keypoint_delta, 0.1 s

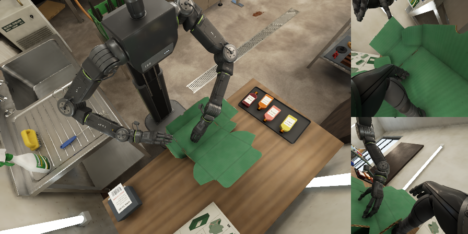R -133 784 252, 71 70 -8, 69 -72 -7, 81, tips 15 -9 104, 18 88 105, 4 90 105, -11 90 102, -23 88 85. L 38 932 327, 2 100 -4, 72 2 69, 81, tips 13 7 103, 18 -89 104, 3 -89 105, -11 -90 102, -24 -88 86. Base. Camera 945, -9 90 43, 99 10 0

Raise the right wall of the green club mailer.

R553480543503499501502498501t502501501i500501499m500500500l499500500 L497512497505497509505505509t499499500i500500500m499494501 B500500500
